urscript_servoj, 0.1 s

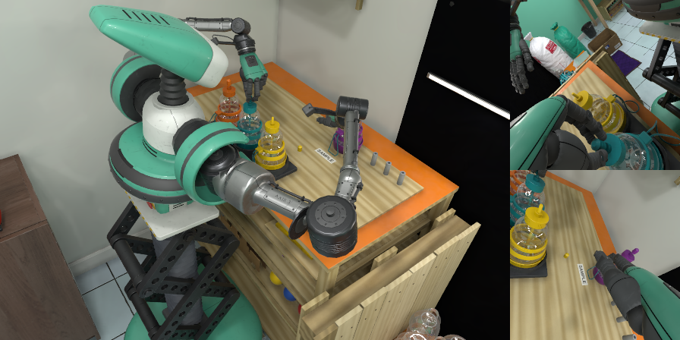R joints 111 80 -90 125 104 -64 -5, 412 -203 1097, 0 0 -100, 64 77 1, 30, tips 55 104 75, 27 143 97, 4 153 102, -17 145 98, -40 123 86. L joints 116 68 -99 117 131 -73 -54, 366 150 1090, 0 0 -100, 18 98 0, 10, tips 14 -33 125, 24 -57 126, 6 -60 125, -10 -43 56, -22 -42 51. Torso joints 280. Base. Camera -330 -858 1848, 44 61 -66, 82 -57 2
servoj([1.9382, 1.3965, -1.5749, 2.1777, 1.8191, -1.1159, -0.0848]) # right
rq_move(176) # right
set_thumb([0.055, 0.104, 0.075]) # right
set_index([0.027, 0.143, 0.097]) # right
set_middle([0.004, 0.153, 0.102]) # right
set_ring([-0.017, 0.145, 0.098]) # right
set_little([-0.040, 0.123, 0.086]) # right
servoj([2.0226, 1.1790, -1.7240, 2.0460, 2.2891, -1.2670, -0.9387]) # left
rq_move(227) # left
set_thumb([0.014, -0.033, 0.125]) # left
set_index([0.024, -0.057, 0.126]) # left
set_middle([0.006, -0.060, 0.125]) # left
set_ring([-0.010, -0.043, 0.056]) # left
set_little([-0.022, -0.042, 0.051]) # left
set_torso([0.280])
set_base([0.000, 0.000, 0.0000])

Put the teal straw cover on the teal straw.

set_thumb([0.056, 0.104, 0.075]) # right
set_ring([-0.018, 0.145, 0.097]) # right
servoj([2.0287, 1.1767, -1.7171, 2.0429, 2.2954, -1.2752, -0.9329]) # left
rq_move(207) # left
set_thumb([0.014, -0.028, 0.125]) # left
set_index([0.024, -0.063, 0.126]) # left
set_middle([0.006, -0.065, 0.125]) # left
set_little([-0.021, -0.042, 0.051]) # left
